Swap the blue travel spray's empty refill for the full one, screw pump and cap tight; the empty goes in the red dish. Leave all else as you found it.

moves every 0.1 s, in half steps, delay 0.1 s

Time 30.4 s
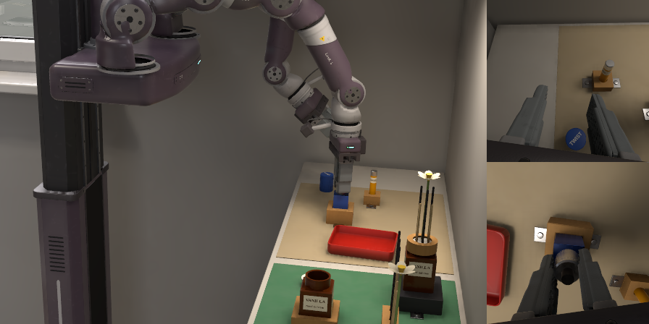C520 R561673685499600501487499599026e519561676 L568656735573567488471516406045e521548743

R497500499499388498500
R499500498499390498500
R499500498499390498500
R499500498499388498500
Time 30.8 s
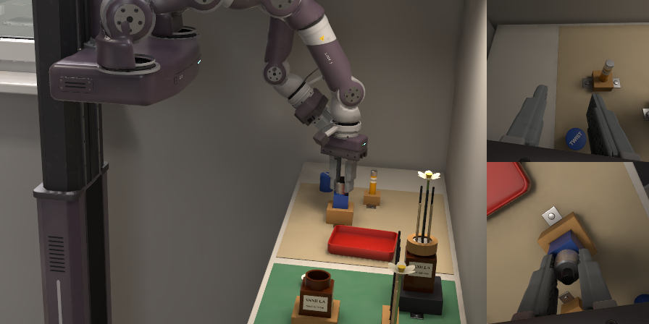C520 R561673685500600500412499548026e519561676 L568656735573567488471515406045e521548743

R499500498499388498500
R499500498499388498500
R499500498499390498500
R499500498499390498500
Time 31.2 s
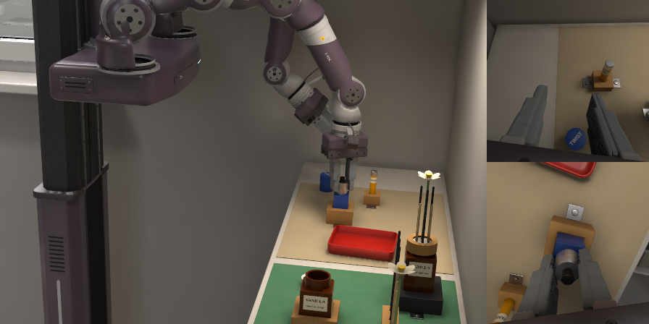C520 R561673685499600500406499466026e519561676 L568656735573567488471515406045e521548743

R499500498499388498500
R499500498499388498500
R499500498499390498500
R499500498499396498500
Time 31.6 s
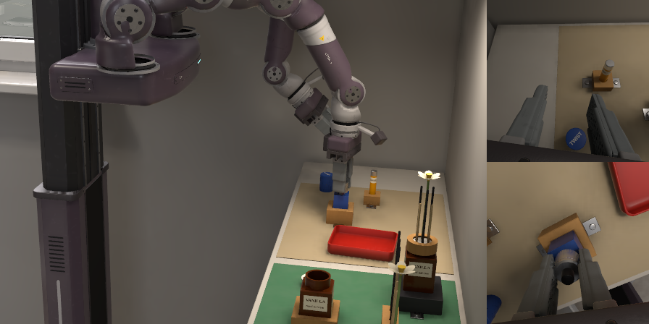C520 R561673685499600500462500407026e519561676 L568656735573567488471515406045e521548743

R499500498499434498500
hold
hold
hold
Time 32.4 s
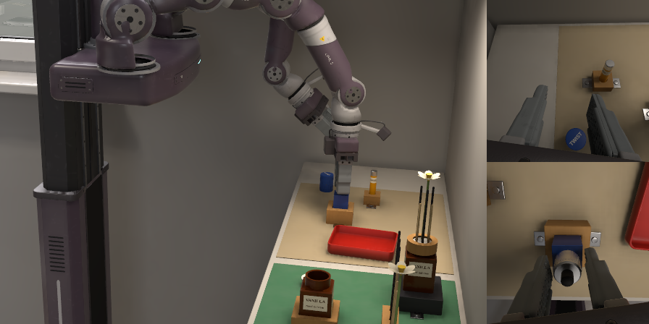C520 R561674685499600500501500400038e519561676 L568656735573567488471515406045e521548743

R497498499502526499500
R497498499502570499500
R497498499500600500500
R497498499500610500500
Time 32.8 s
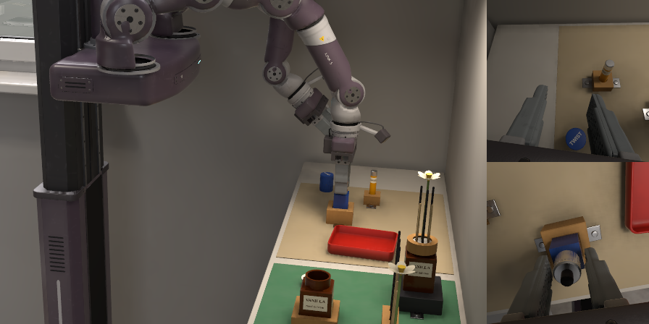C520 R561673685500600500467500406038e519561676 L568656735573567488471516406045e521548743

R497498499500610500500
R497498499500610500500
R497498499502610499500
R497498499502610499500
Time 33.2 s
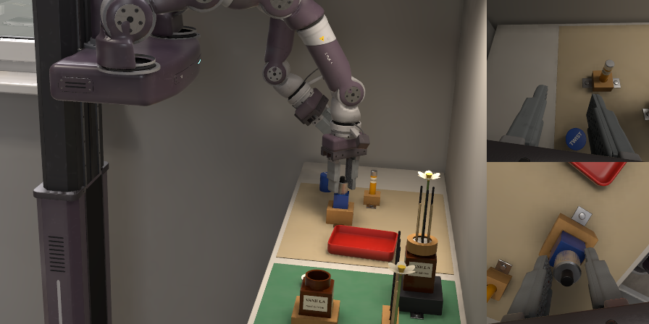C520 R561673685500600500413499451038e519561676 L568656735573567488471515406045e521548743

R499498498501586502500
R499498498500542500500
hold
R497498499500500500500
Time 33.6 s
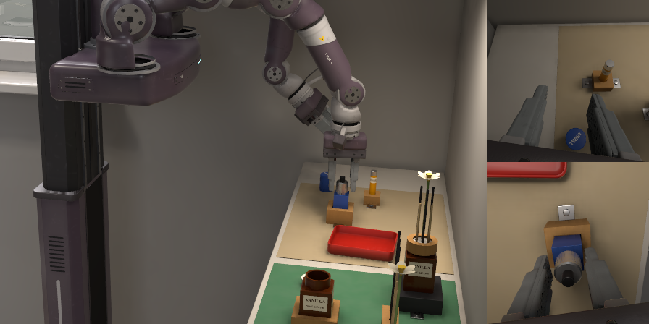C520 R561673685500600500400500509038e519561676 L568656735573567488471516406045e521548743

R497498499500500500462
hold
hold
hold
R497498499500474500500
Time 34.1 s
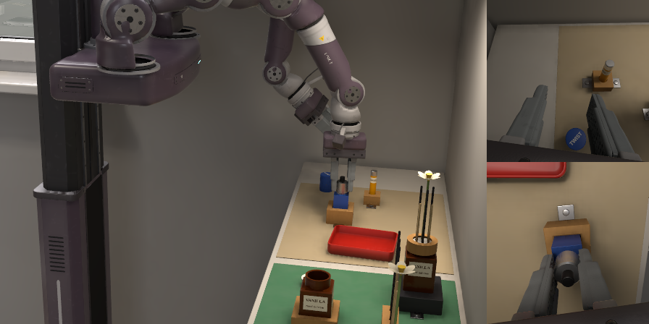C520 R561673685500600500400500509026e519561676 L568656735573567488471516406045e521548743

R497498499500430500500
R497498499500400500500
R497498499500392500500
R497498499499390498500
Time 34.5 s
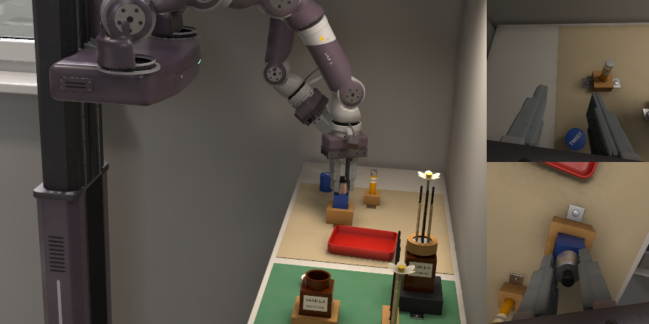C520 R561673685500600500406500465026e519561676 L568656735573567488471516406045e521548743

R497498499499388498500
R497498499497390499500
R499498498498390501500
R499492498500414500500
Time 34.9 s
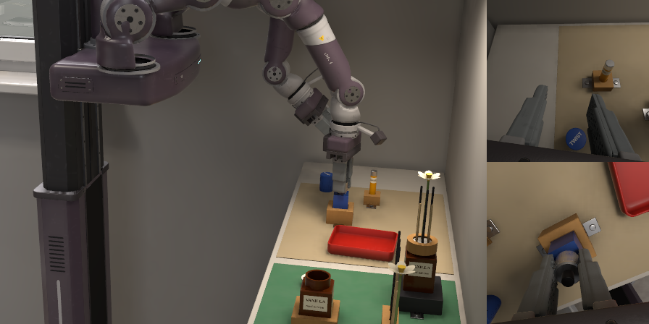C520 R561673685500600500453500412026e518561676 L568656735573567488471515406045e521548743

R497482499500458500500
R497474499
R497474499
R497478499
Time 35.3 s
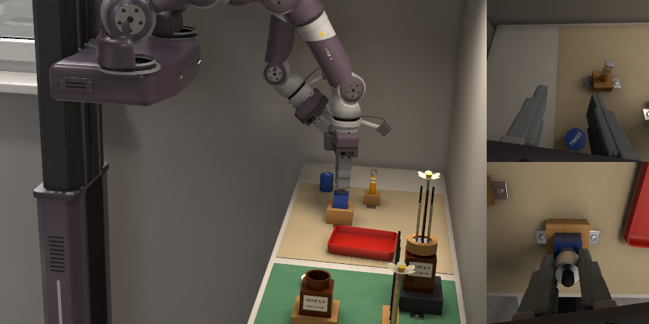C520 R561671685500600500501500400026e518558676 L568656735573567488471516406045e521548743

hold
hold
hold
hold
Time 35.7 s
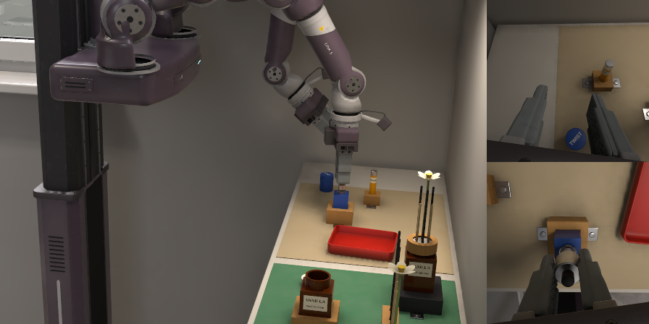C520 R561668685499600499501499400026e518556676 L568656735573567488471515406045e521548743

R497472495501500497500
R494448487502502496500
R483454463502508489500
R474472438502514482500 L497498495
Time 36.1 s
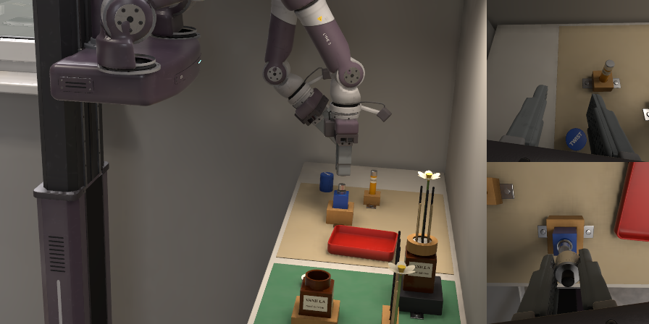C520 R560662684501600500500500400026e516551675 L568656735573567488471515406045e521548743

R467480424503518479500 L494500480499496498500
R467484419502518477500 L491502460497492499500
R467486416501520476500 L488506437496488500500
R467484416501522476500 L484508417494486499500
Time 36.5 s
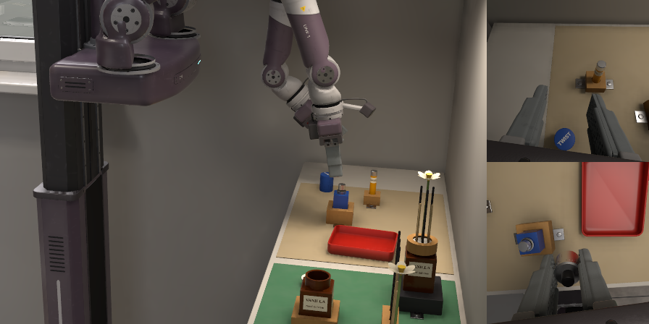C520 R554657667519598501487504401026e512540666 L567657729574567490474514404045e521549738

R467484416501522476500e489486469 L481508408493484497500e447518415
R468484414498522475500e494490473 L480508406492482495500e437522421
R467484412496522476500e493492471 L480508406492482495500e448524424
R465484413496524476500 L481508408491484494500
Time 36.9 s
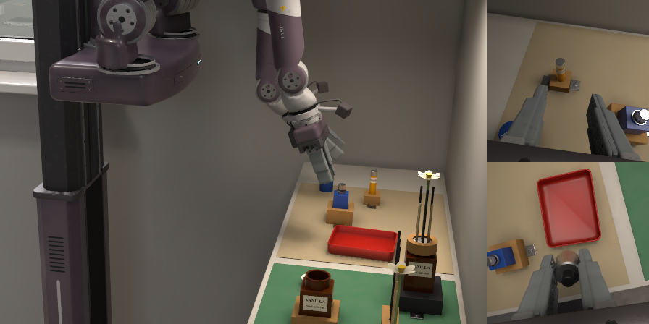C520 R548655651535594497473507404026e508534655 L564659712576565495485510402045e511553720

R468484414495524474500 L482508407488484493500
R468484414494524476500 L483506411488482493500
R465484413492526477500 L486504430491486494500
R463484414490528478500 L490502454494490494500
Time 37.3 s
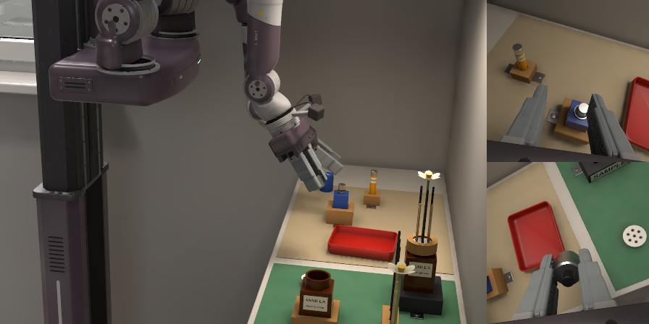C520 R540651630552584486456512411026e503533643 L560661689580561501500502400045e502559704

R465484416488528477500 L494502480
R465482416488526477500 L498500497
R466482415488526477500
R466482417486526478500
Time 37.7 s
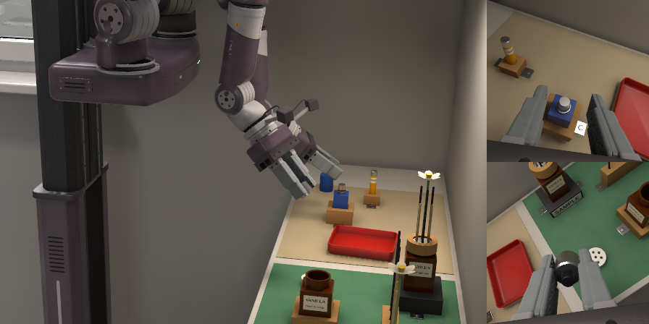C520 R532648612561573469442515420026e498536631 L559662684581559503503500400045e499561699

R471486433487522484500
R478490452491516489500
R489494476
hold
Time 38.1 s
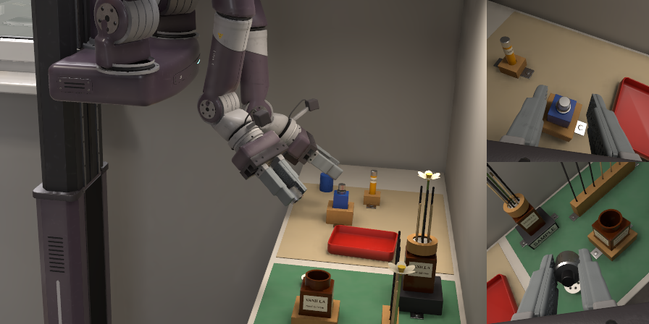C520 R527645598563563455433516428026e494540623 L559662684581559503503500400045e499561699

R498498501 L499498503
R498498501499500498500
Re472500523
Re473500525
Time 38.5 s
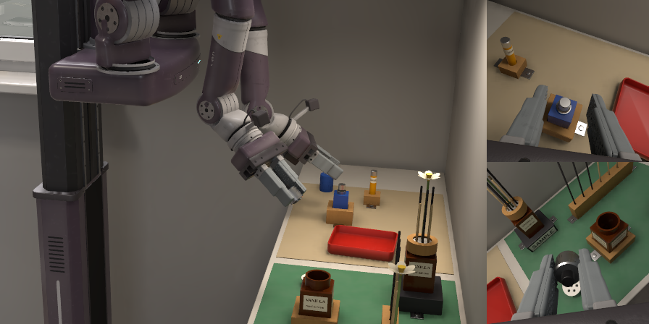C520 R527645598564562455433516428026e493540622 L559662685581559503503500400045e499561699

R498498504
Re480498520
hold
Re487498513
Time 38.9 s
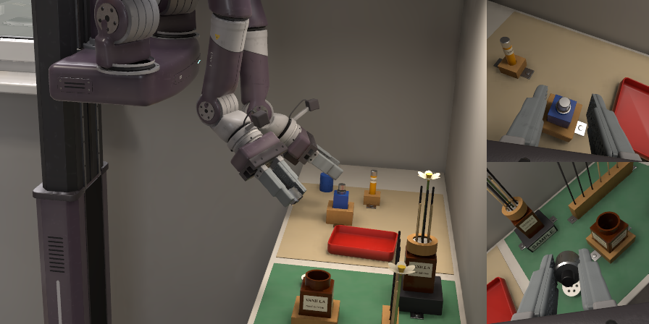C520 R527645598564562455433516428026e491540624 L559662684581559503503500400045e499561699

hold
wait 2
R498498504 L499498503
R499496506 L499498506
L499498506
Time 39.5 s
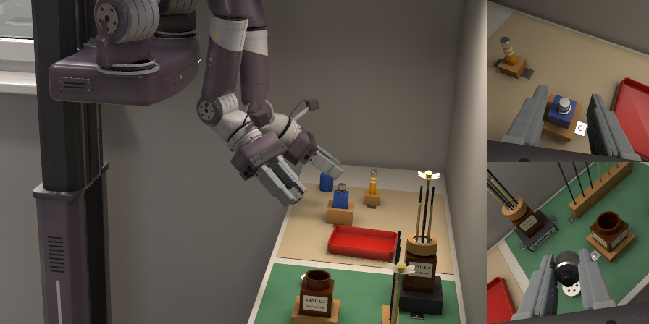C520 R527645598564563455433516428026e491540624 L559662684581559503503500400045e499561699

hold
Re490500511
hold
L504504502
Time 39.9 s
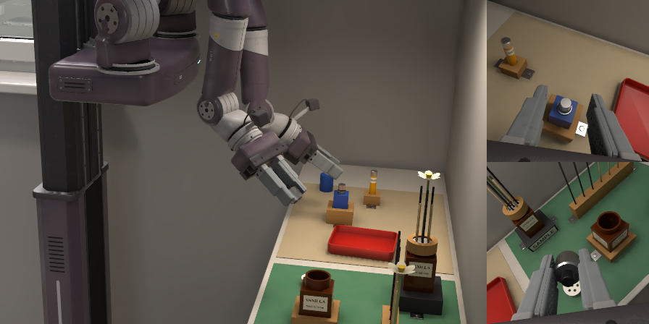C520 R527645598564562455433516428026e491540625 L559662685581559503503500400045e499561700

R498498504 L511512502
L517524501499500498489
L521534503
L518532502
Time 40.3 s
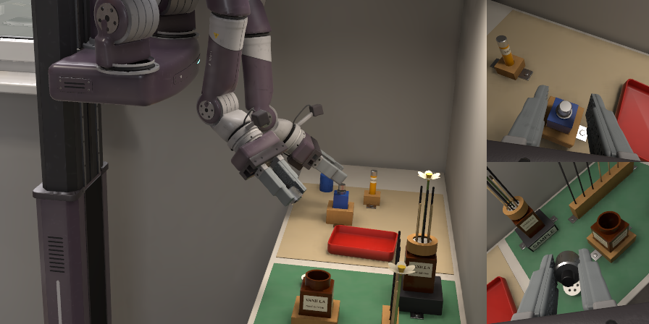C520 R527645599564562455433516428026e490540625 L561665685581559503503500400043e501565700

L510522501
L503512501
hold
hold
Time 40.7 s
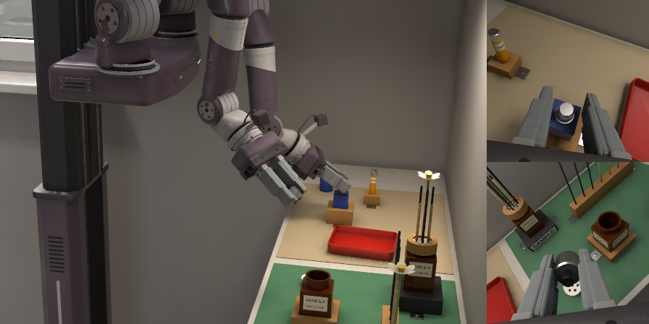C520 R527645599564562455433516428026e490540625 L564670685581559503503500400034e503571700

L499498503500500500477
hold
hold
hold
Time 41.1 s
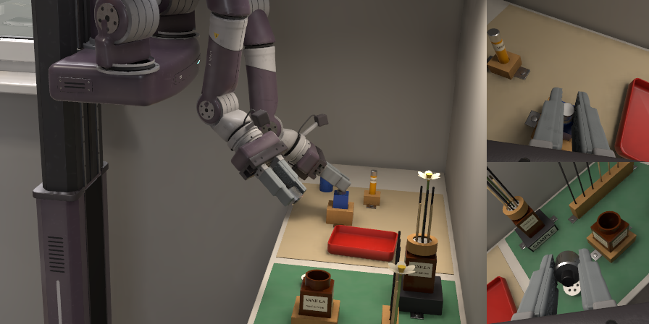C520 R527645599564562455433516428026e490540625 L565670685581559503503500400015e503571700

L497494502
L497480502500500500494
L499460503
L499436503
L498418501500500500500
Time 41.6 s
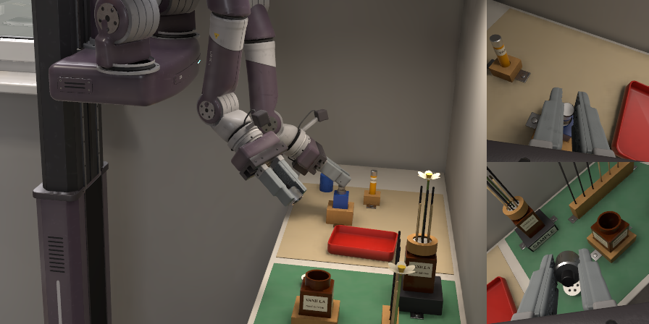C520 R527645599564562455433516428026e490540625 L564666685581559502503500400015e503567701

L501414497500502500500
L503422486500506500500
L509450456500514500500
L517480423500524500500
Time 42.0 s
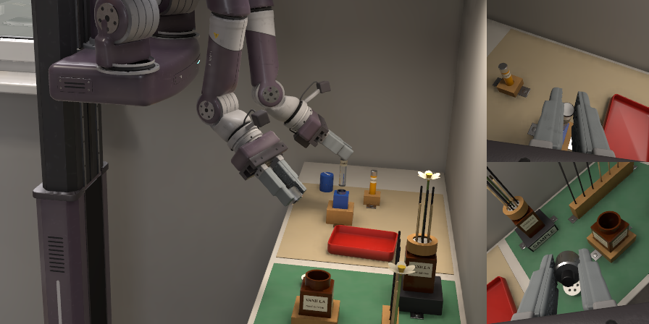C520 R527645599564562455433516428026e490540625 L565649683581559500500500400015e501551703

L521498400500530500500
L521506389498534501500
L520510387498536501500
L520514394497534499500
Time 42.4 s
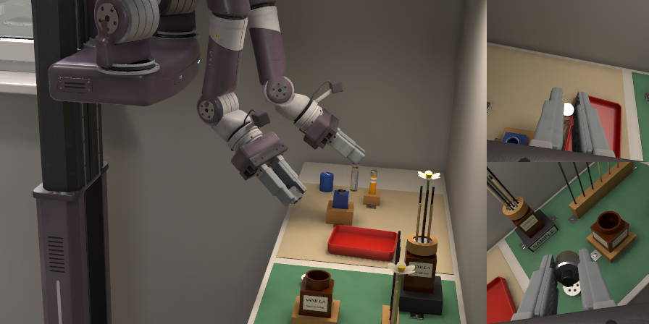C520 R527645599564563455433516428026e490540625 L569647666580559487484501401015e501554700

L513536420497526499500
L508558450499518498500
L502562477499510498500
L498552494
